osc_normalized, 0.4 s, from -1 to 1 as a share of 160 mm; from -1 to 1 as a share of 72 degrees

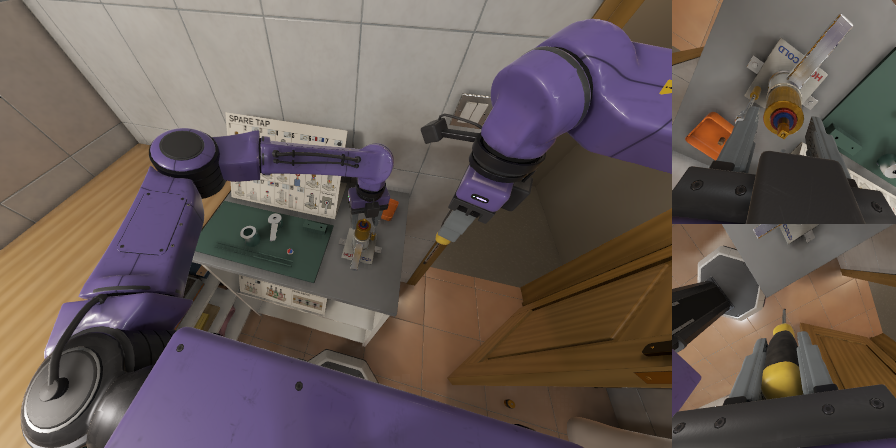R 377 -118 357, 0 0 -100, 94 -33 0, 30. L 507 32 141, 0 0 -100, -41 91 0, 52. Base. Head 14 54. Camera 121 18 660, 56 14 -81, 25 -97 0

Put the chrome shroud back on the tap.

[0.000, 0.000, 0.000, 0.000, 0.000, 0.000, 0.57, -0.107, 0.402, 0.138, -0.001, -0.004, 0.387, -0.41, 0.000, 0.000, 0.000, 0.000, 0.000]
